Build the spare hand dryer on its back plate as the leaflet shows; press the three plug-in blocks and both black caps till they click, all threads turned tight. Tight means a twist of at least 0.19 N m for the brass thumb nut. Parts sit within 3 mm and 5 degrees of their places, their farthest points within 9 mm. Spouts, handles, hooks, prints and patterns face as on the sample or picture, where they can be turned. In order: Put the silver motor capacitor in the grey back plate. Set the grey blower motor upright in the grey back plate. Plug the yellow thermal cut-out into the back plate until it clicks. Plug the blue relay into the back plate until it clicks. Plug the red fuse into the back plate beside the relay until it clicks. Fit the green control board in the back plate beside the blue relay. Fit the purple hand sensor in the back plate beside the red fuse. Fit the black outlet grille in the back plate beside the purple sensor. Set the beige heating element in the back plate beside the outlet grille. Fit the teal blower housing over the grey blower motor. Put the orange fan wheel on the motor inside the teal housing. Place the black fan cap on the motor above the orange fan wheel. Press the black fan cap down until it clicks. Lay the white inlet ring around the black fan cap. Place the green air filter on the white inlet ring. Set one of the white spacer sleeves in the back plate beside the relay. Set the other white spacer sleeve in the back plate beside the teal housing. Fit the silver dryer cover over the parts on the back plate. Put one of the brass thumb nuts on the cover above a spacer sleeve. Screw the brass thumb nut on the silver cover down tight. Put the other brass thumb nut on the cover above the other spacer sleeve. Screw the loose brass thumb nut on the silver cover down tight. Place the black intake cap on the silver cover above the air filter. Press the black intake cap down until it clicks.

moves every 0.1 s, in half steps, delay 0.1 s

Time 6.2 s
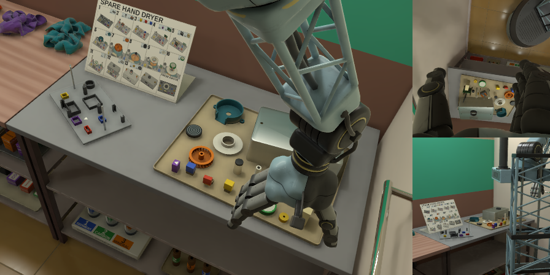C546 R546658355500600500405500531152t500408676i530590678m500590678r470590678e480502316

R499500525500496500500 B500500492
R500500523 B500500494
R499500521500496500500 B500500495
R498500518 B500500496
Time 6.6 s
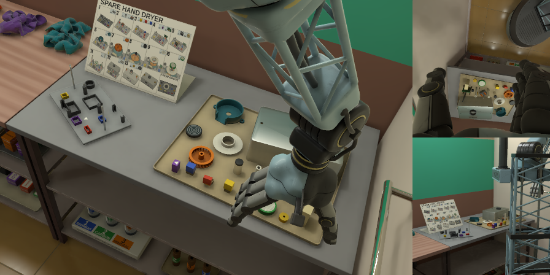C546 R546658356499600500405500531152t500408676i530590678m500590678r470590678e480502316

R500500513500498500500 B500500497
R500498511
R498500506
R495500502 B502500500
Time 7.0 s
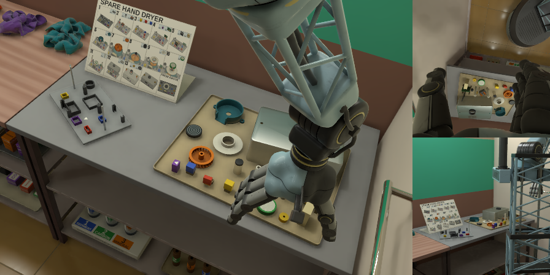C546 R546658357499600500405499530152t500408676i530590678m500590678r470590678e481502317

R492500499 B504500500
R491498497 B506500500
R485500494500498500500 B508500500
R480500491 B510500500
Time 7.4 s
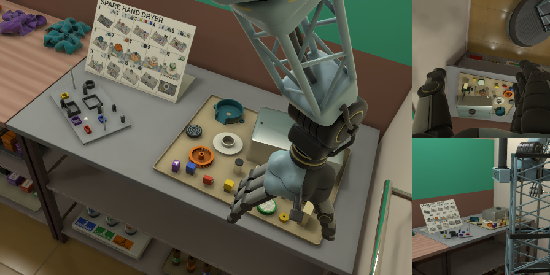C546 R546658358500600500405500530152t500408676i530590678m500590678r470590678e481501318

R478500490500500500500 B512500500
R478500490 B513500500
R474500488 B514500500
R471500487 B515500500
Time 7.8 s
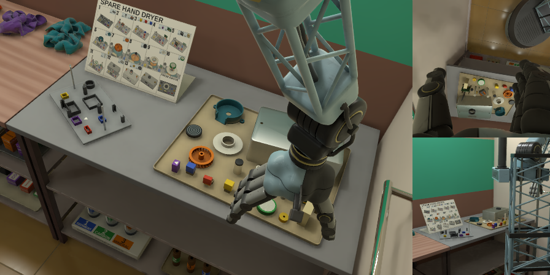C546 R546658358500600500405500530152t500408676i530590678m500590678r470590678e484499319

R469498486 B516500500
R471500487 B517500500
R471500487 B517500500
R469500485 B517500500
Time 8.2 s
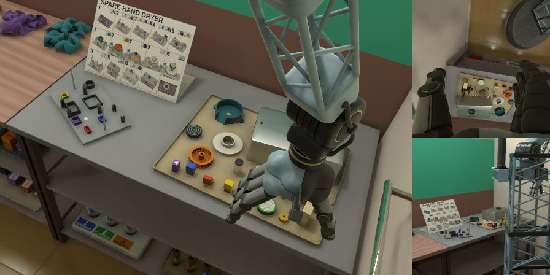C546 R545658358500600500405500530152t500408676i530590678m500590678r470590678e487496320

R468500484 B517500500
R469500485 B517500500
R473500488 B516500500
R476500489 B514500500
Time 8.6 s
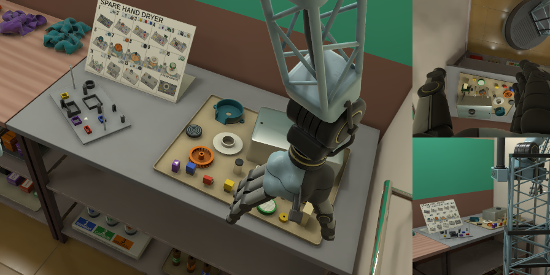C546 R546658357500600500405500530152t500408676i530590678m500590678r470590678e491493322

R476500491 B513500500
R478498490 B511500500
R482498491 B510500500
R486500493 B508500500
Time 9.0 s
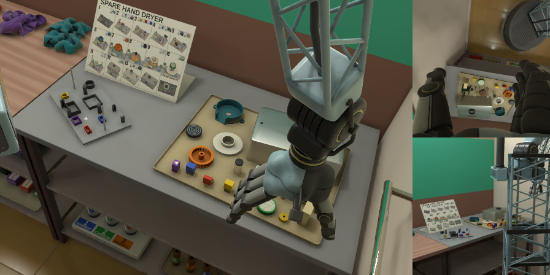C546 R546658358500600500405500530152t500408676i530590678m500590678r470590678e494491324

R489500494 B506500500
R492500497 B504500500
hold
hold
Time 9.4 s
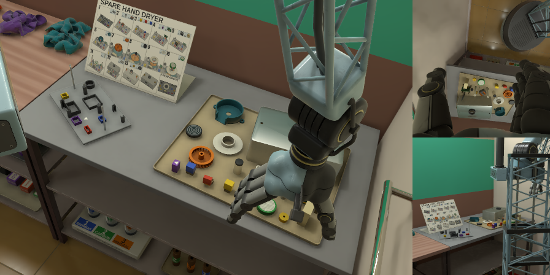C546 R546658358500600500405500530152t500408676i530590678m500590678r470590678e495490325

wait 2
R500498500
hold
Re494502498
hold
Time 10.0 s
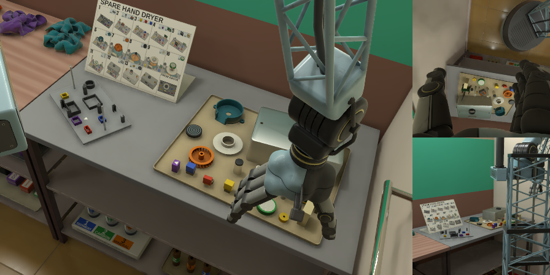C546 R546658358500600500405500530152t500408676i530590678m500590678r470590678e495489325

Re490506498
Re488506498
Re487508495
Re487506495
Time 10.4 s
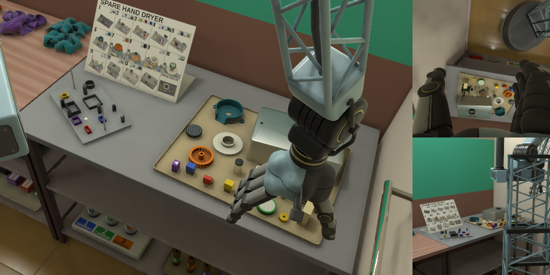C546 R546658358500600500405500530152t500408676i530590678m500590678r470590678e494491325

Re484508496
Re482510496
Re481512495
Re481512495
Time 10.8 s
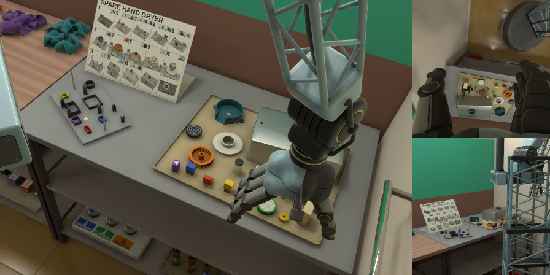C546 R546658358500600500405500530152t500408676i530590678m500590678r470590678e491492324

R500498500e481514495
Re479514494
Re476516495
Re475518497
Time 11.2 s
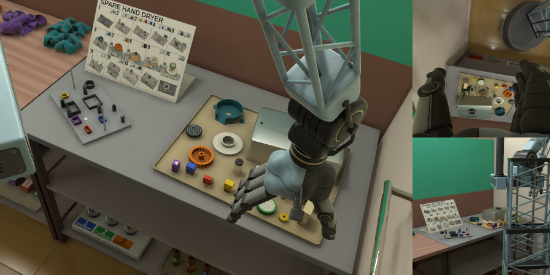C546 R546657358500600500405500530152t500408676i530590678m500590678r470590678e487495323

Re475518497
Re474518497
Re474520497
Re474522497
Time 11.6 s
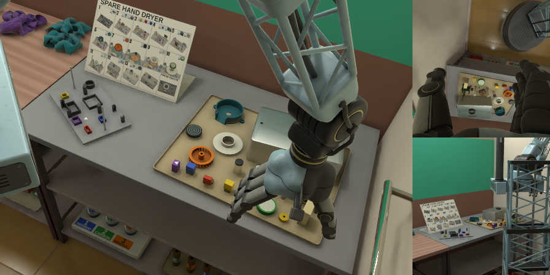C546 R546657358500600500405500530152t500408676i530590678m500590678r470590678e481498323

Re473522499
Re473522499
Re472522500
Re472524500
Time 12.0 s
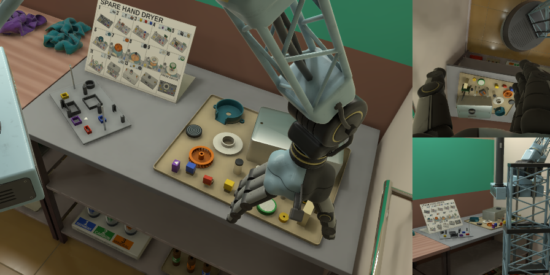C546 R546657358500600500405500530152t500408676i530590678m500590678r470590678e476503322

Re472524500
Re474524501
Re474524501
Re473524503
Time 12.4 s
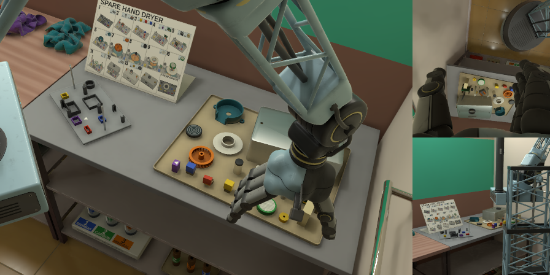C546 R546657358500600500405500530152t500408676i530590678m500590678r470590678e470508323

Re473526503
Re473526505
Re473526505
Re475526506
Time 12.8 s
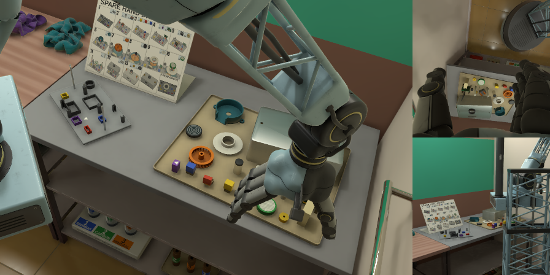C546 R546657358500600500405500530152t500408676i530590678m500590678r470590678e465513324

Re475526506
Re475528506
R500500500e475530506
Re474530507
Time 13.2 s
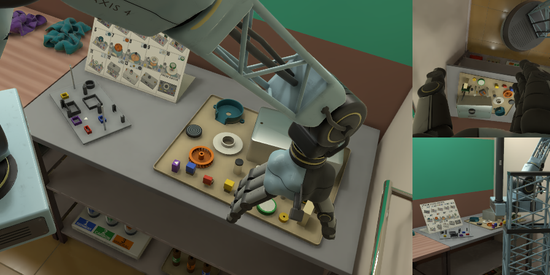C546 R546657358500600500405500530152t500408676i530590678m500590678r470590678e460518325

Re476530508
Re478530509
Re478530509
Re478532509
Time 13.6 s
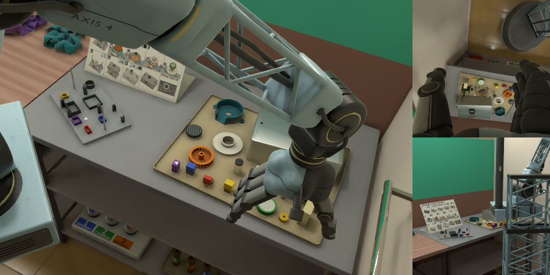C546 R546657358500600500405500530152t500408676i530590678m500590678r470590678e454524327

Re478532509
Re478532509
R499502502e479530510
Re482526508
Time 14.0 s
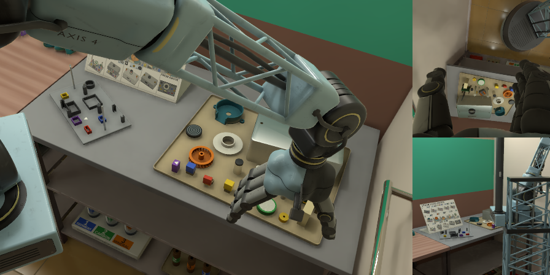C546 R546657358500600500405500530152t500408676i530590678m500590678r470590678e450531328

Re486524508
Re487522506
Re489520507
Re490518505
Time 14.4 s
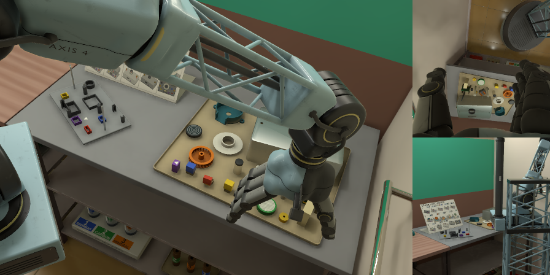C546 R546658358500600500405500530152t500408676i530590678m500590678r470590678e446536330

Re492516505
Re492514504
Re493512502
hold
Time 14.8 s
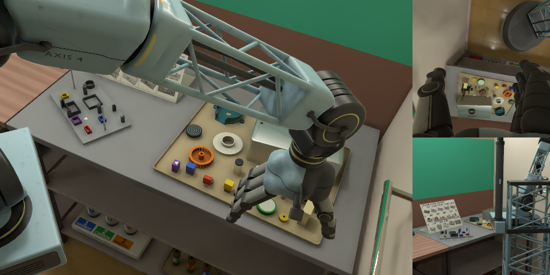C546 R546657358500600500405500530152t500408676i530590678m500590678r470590678e444539331

R498502499e495510502
Re497508503
hold
hold
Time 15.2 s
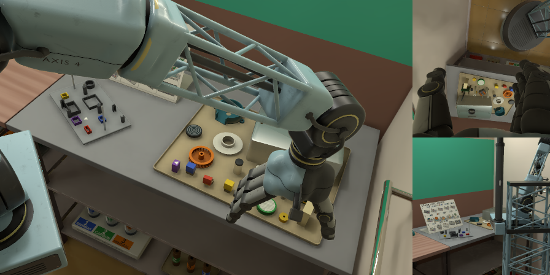C546 R546658358500600500405500530152t500408676i530590678m500590678r470590678e443541332

hold
hold
Ri500505498r500505498
Ri500516492r500516492
Ri500522488r500522488
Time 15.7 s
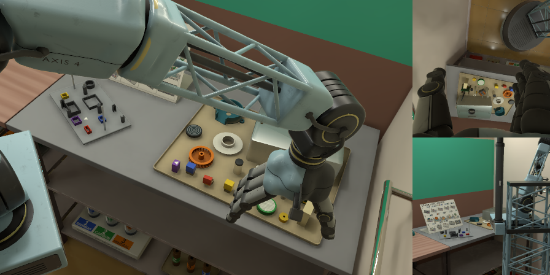C546 R546658358500600500405500530152t500408676i530591678m500590678r470591678e443541332

Ri500523486r500523486
Ri500516489r500516489
Ri500513490r500513490
Ri500509493r500509493
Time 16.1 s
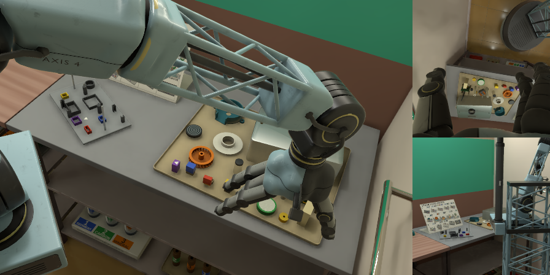C546 R546658358500600500405500530152t500407676i530616664m500590678r470616664e443541332

hold
R501502503t500502500m500499500
R500508523t500505500m500495500
R499518551t500508500m500492500
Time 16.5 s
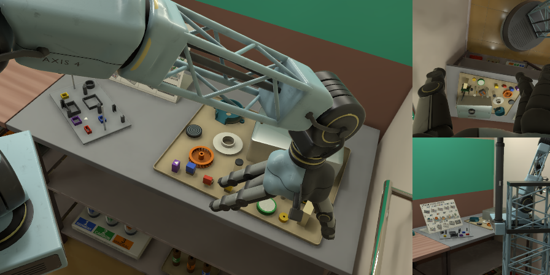C546 R546658358500600500405500530152t500408676i530625657m500590678r470625657e444541332

R498532576t500510500m500490500
R497546589t500511500m500490500
R498554593502500501500t500509499m500490499
R497556595t500507499m500490499
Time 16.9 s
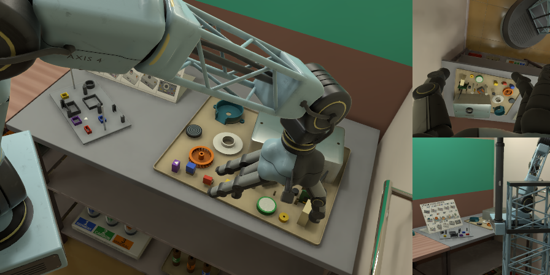C546 R545664371499600500405500530137t500419676i530625657m500578679r470625657e449542335

R497556595t500506500m500490500
R497556595t500506500m500489500
R497556595501500503500t500507500m500489500
R497556595t500508500m500488500
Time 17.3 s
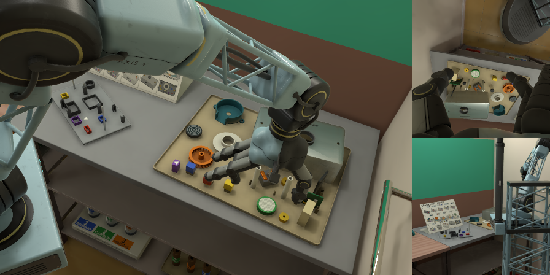C546 R544675390499600500405499530116t500426676i530625657m500566678r470625657e460547339

R498558593t500508500m500489500
R498556593t500508500m500488500
R498556593t500509500m500488500
R497556595t500509500m500488500
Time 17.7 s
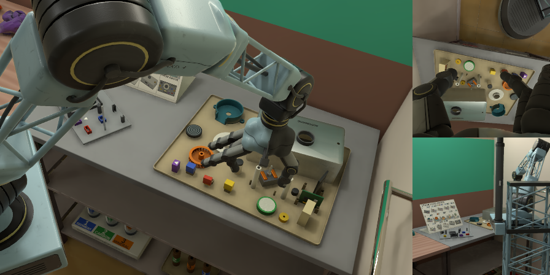C546 R544687410497600500405497530094t500435676i530625657m500552678r470625657e473553347

R495558594502500501500t500510500m500488500
R496556592t500509500m500488500e555544548
R497556589t500509500m500488500
R498556587t500509500m500490500
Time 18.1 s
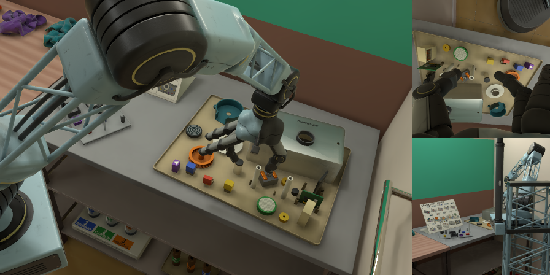C546 R543699429497600500405497530070t500445676i530625657m500538678r470625657e485561357

R497558584t500510500m500495500
R497560578t500512500m500497500
R498556557502500501500t500512500
R498548533t500512500
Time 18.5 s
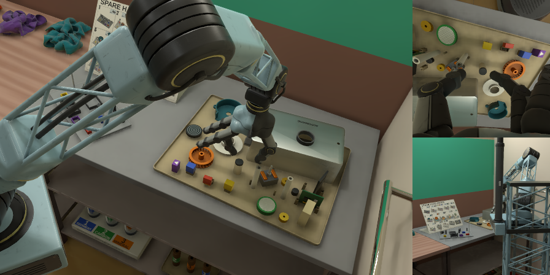C546 R542711446497600500405497530051t500455676i530625657m500529678r470625657e494570370

R500530513t500504500m500499500
Rt500506498i500498501m500489497r500498501
Rt500502499i500500499m500499500r500500499
Rt500505500i500501499r500501499
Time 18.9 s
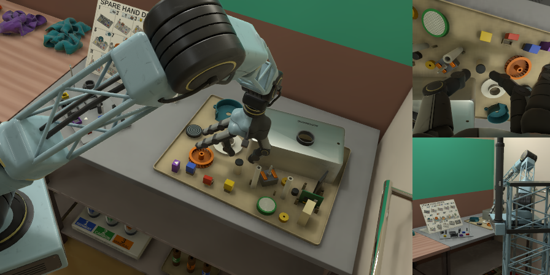C546 R542718451496600501405496530039t500465676i530624658m500526678r470624658e498575374

Rt500507499i500499501m500494499r500499501
Rt500500501i500501500m500503501r500501500
R501506498t500501500
R501520498m500506501
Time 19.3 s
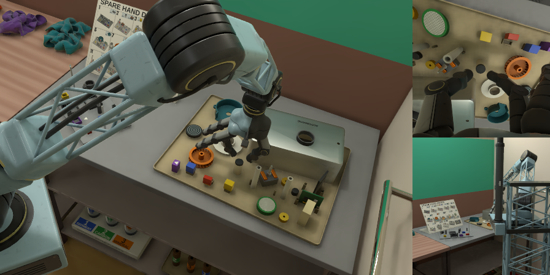C546 R542718451496600501405496530029t500470675i530624658m500522677r470624658e498575374

R501532498t500501500
R501534498
R500532500
R500530500
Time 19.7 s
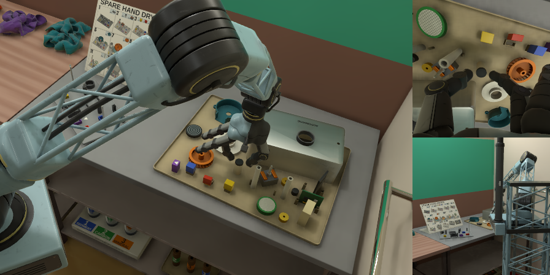C546 R542723450496600501405496530035t500469676i530625657m500528678r470625657e500578375

R500524500
hold
hold
hold
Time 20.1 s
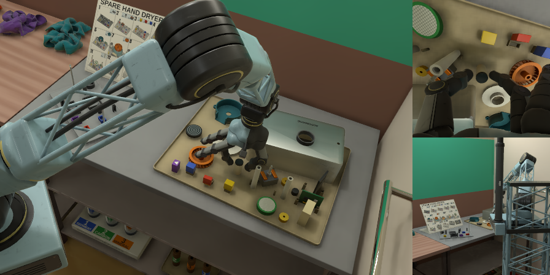C546 R542728450496600501405496530035t500470676i530625657m500528678r470625657e502580376

Rt500503500m500497500
Rt500505500m500495500
hold
Rt500505500m500495500
Rt500505500m500495500
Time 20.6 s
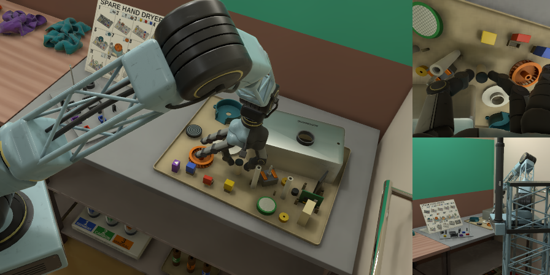C546 R542728450496600501405496530028t500473676i530625657m500524678r470625657e502580376

Rm500495500
Rt500501500m500498499
Rt500503499i500498501m500494498r500498501
Rt500506498i500494505m500489496r500494505
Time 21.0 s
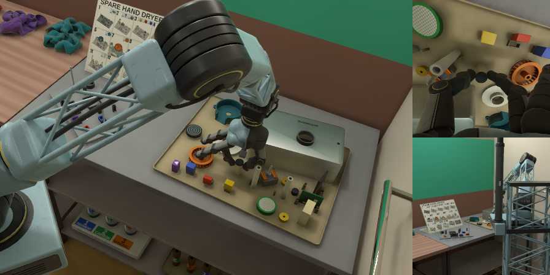C546 R542728450496600501405496530023t500476676i530625657m500522678r470625657e502580376

Rt500507497i500493506m500488495r500493506
Rt500508497i500492506m500488496r500492506
Ri500492506r500492506
Ri500492506r500492506
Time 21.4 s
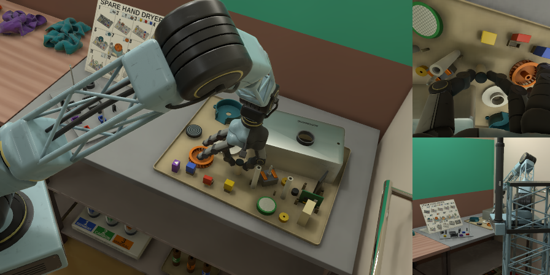C546 R542728450496600501405496530021t500477676i530616664m500521678r470616664e502580376

Ri500492505r500492505
Ri500492505r500492505
R500492500i500492505r500492505
R500474500i500492505r500492505
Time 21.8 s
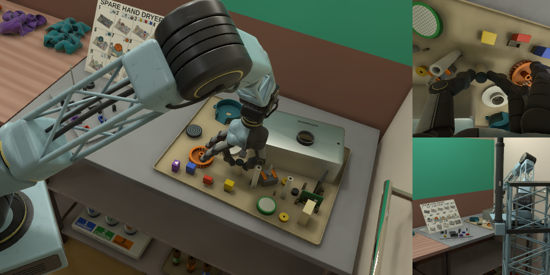C546 R542728450496600501405496530021t500477675i530607670m500521678r470607670e502580376

R498454499i500492505r500492505
R497440501
R492428504
R484412513
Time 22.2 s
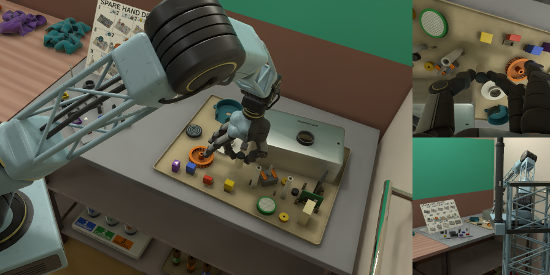C546 R542718450497600501405496530021t500477675i530599675m500521678r470599675e498576374

R463412525500502500500
R437436545500504500500
R419470560497506501500
R409490567499506502500e474480542
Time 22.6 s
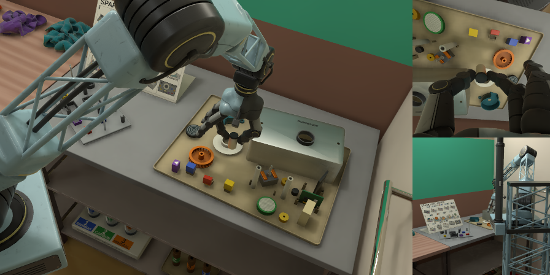C546 R533703457497600501405497532021t500477675i530598676m500521678r470598676e489566374

R407498568500506500500e478484543
R406498566500506500500e475486546
R405500567500506500500
R405500567499506502500
